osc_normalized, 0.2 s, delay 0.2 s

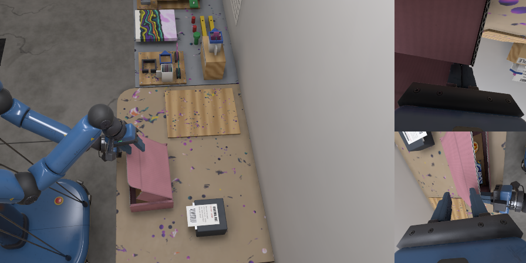R 546 3 252, 38 -1 -93, -92 6 -38, 40. L 558 100 96, 98 -2 -18, 2 100 0, 6. Base. Camera 610 -593 1372, 12 50 -86, 99 -12 7

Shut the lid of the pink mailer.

[0.000, 0.000, 0.000, 0.000, 0.000, 0.000, 0.14, 0.000, 0.000, 0.000, 0.000, 0.000, 0.000, 0.92, 0.000, 0.000, 0.000]
